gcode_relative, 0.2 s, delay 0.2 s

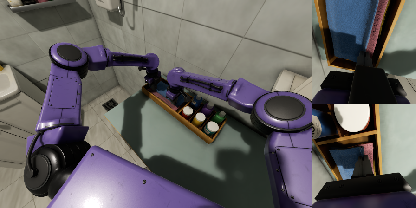R 529 77 861, 9 -4 -100, -92 38 -9, 4. L 595 233 861, 9 -4 -100, -92 39 -10, 4. Base. Head 22 54. Camera 118 27 1390, 54 22 -81, 38 -93 0

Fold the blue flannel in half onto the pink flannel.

T1 G91 G1 X-3.4 Y1.1 Z-2.5 A0.2 B0.5 C0.0 S1.8
T2 G91 G1 X-2.8 Y1.4 Z-2.7 A0.2 B0.5 C0.0 S3.0
